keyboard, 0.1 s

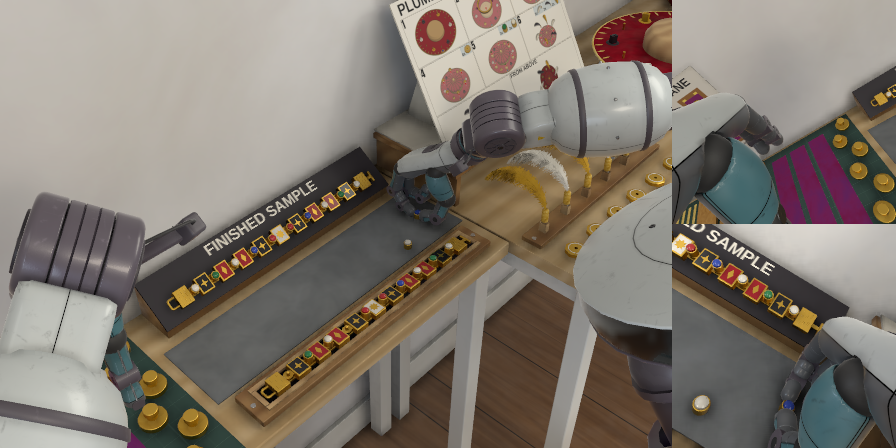R 103 908 1091, -7 99 -8, -75 0 66, 1, tips 24 41 133, 27 70 135, 9 54 90. L -280 610 531, 0 100 0, 73 0 -69, 119, tips 22 14 152, 30 -130 154, 6 -130 154. Base. Camera 1689, -3 64 76, 100 5 0

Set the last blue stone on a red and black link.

R> r1 x1 thumb 0 2 0 middle 0 1 -2
